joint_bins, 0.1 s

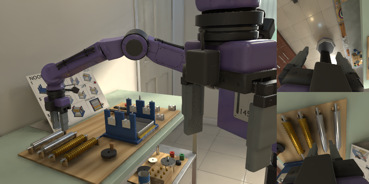R joints 121 24 -26 52 35 -79 -47, 565 -564 95, 0 0 -100, 53 -85 0, 40. L joints 151 32 51 97 -8 -107 80, 461 158 318, 0 0 -100, 0 -100 0, 94. Torso joints 743. Base. Camera 673 349 456, -44 -86 -26, -89 46 -4

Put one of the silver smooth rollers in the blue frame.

123 129 130 125 128 130 127 108 128 128 128 128 128 128 128 255 128 128 128 128
